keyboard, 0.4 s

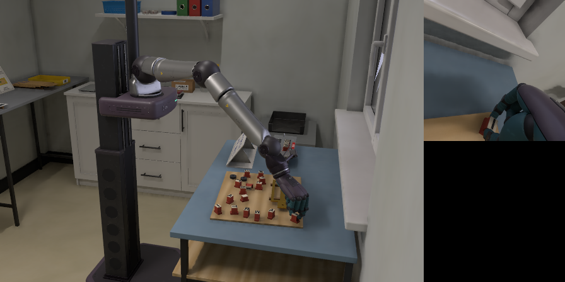R 284 714 1275, 0 100 0, 69 0 -73, 6, tips 15 32 123, 16 63 124, 6 44 66, -10 40 59, -21 40 53. Base. Camera 750, 0 34 94, 100 -1 0

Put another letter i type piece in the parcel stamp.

> d4 r64 w36 q2 x6 thumb 0 2 -1 index 0 -2 0 middle 0 1 -1 ring 0 1 -2 little 0 0 -1
